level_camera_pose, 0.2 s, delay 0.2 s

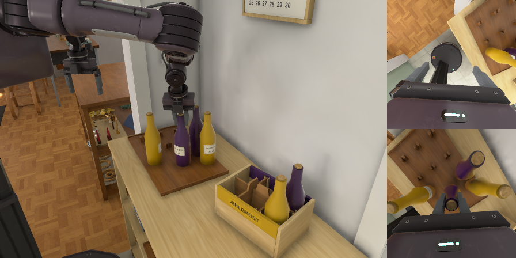R -59 464 943, 3 97 26, 100 0 -9, 28. L -424 356 1017, 0 100 0, 98 0 -21, 110. Base. Camera 660, -1 47 88, 100 3 0
R485616486503597526600500491028 L394589504500600500598500479110 B500500500

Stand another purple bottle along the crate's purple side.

R486608485503597526599499490000
